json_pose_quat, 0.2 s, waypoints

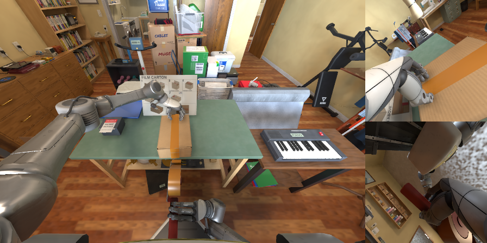R 215 41 865, 9 100 4, -25 -1 97, 16, tips 15 31 134, 27 64 136, 6 62 135, -11 60 130. L 693 45 920, -1 -1 -100, -4 100 -1, 43, tips 14 -24 133, 25 -83 135, 7 -82 135, -11 -84 131. Base. Head 0 46. Camera 133 -1 1467, 70 0 -72, 0 -100 0
{"right": {"position": [0.215, 0.041, 0.865], "rotation": [0.120, -0.056, 0.692, 0.710], "gripper": 0.016, "thumb": [0.015, 0.031, 0.134], "index": [0.027, 0.064, 0.136], "middle": [0.006, 0.062, 0.135], "ring": [-0.011, 0.060, 0.130]}, "left": {"position": [0.693, 0.045, 0.920], "rotation": [0.004, 0.022, -1.000, 0.003], "gripper": 0.043, "thumb": [0.014, -0.024, 0.133], "index": [0.025, -0.083, 0.135], "middle": [0.007, -0.082, 0.135], "ring": [-0.011, -0.084, 0.131]}, "base": [0.000, 0.000, 0.000], "head": [-0.001, 0.798]}

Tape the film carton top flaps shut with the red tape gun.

{"right": {"position": [0.226, 0.048, 0.826], "rotation": [0.203, -0.148, 0.674, 0.695], "gripper": 0.001, "thumb": [0.018, 0.075, 0.114], "index": [0.020, 0.037, 0.123], "middle": [0.005, 0.053, 0.130], "ring": [-0.011, 0.058, 0.129]}, "left": {"position": [0.692, 0.047, 0.910], "rotation": [0.005, 0.019, -1.000, -0.002], "gripper": 0.048, "thumb": [0.013, -0.020, 0.134], "index": [0.024, -0.082, 0.136], "middle": [0.007, -0.083, 0.136]}, "base": [0.000, 0.000, -0.001]}
